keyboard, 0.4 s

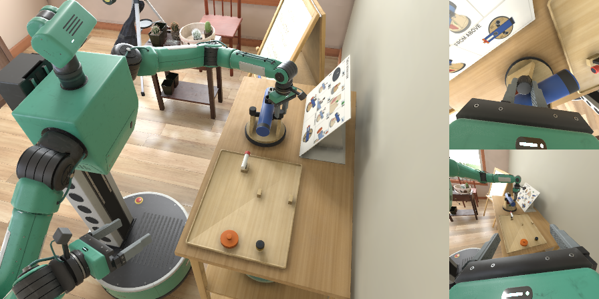R -246 694 356, 63 30 72, 77 -35 -53, 110. L 204 954 1034, 0 100 0, -83 0 -56, 29. Base. Camera 1100, -3 75 66, 100 4 0

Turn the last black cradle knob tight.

L> e35 x4
